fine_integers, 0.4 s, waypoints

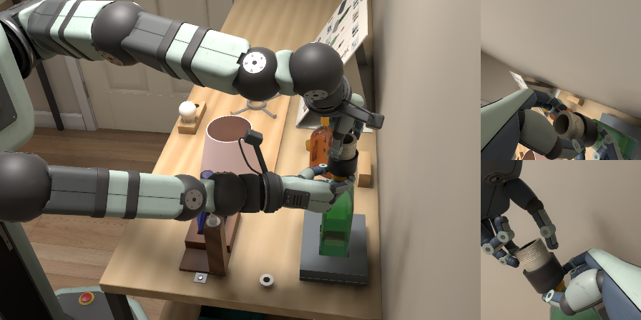R 662 244 987, 25 95 -20, 97 -25 -1, 14, tips 14 22 104, 14 58 105, 5 38 53, -8 36 46. L 665 249 1050, 1 0 -100, -7 -100 0, 47, tips 13 -9 105, 20 -68 105, 5 -69 105, -8 -34 56. Base. Camera 829 -372 1545, -38 67 -64, 89 46 -5
66191,24393,98740,-15669,-12010,-12669,1398,1388,2151,10406,1381,5849,10477,534,3771,5295,-831,3581,4642,66489,24858,104952,31384,-1087,211,4724,1302,-870,10467,2012,-6825,10533,525,-6882,10545,-830,-3382,5554,0,0,0

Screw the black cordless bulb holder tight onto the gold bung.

66188,24396,98583,-15696,-12015,-12640,0,1797,6077,8295,1969,1880,8181,534,3773,5286,-829,3585,4634,66440,24926,104975,31300,-2420,171,1769,1302,-2113,10428,1973,-5719,10499,526,-5608,10512,-832,-3417,5533,-1,2,-3
